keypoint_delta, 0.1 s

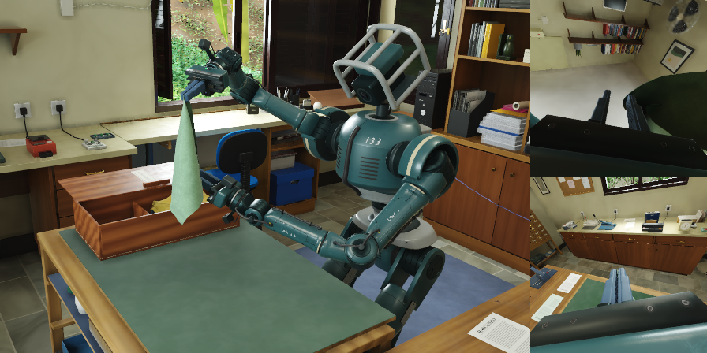R -196 249 1369, -47 36 -81, -87 -7 48, 2. L -179 489 1437, -85 -39 35, -38 0 -93, 29. Base. Camera 764, 1 32 95, 100 -3 0

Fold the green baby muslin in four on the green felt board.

R500500500496500502504501498 L498499491505494514511495511 B500500500
